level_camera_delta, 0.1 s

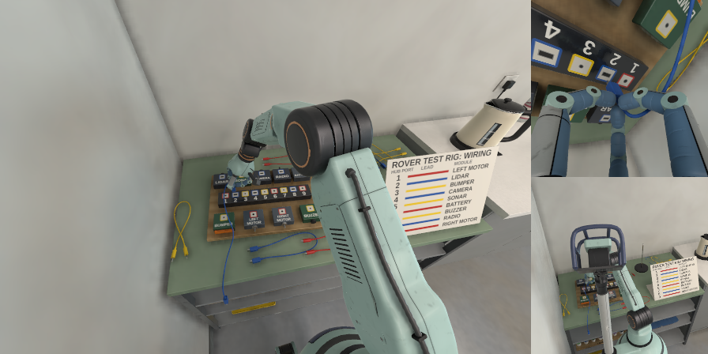R -126 598 518, -39 92 -5, -91 -40 -12, 5, tips 0 -14 136, 8 3 133, -9 3 133. Base. Camera 1554, 0 73 68, 100 0 0

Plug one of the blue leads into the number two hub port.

R500500500500500500495t500503499i493497495m507498495 B500500500
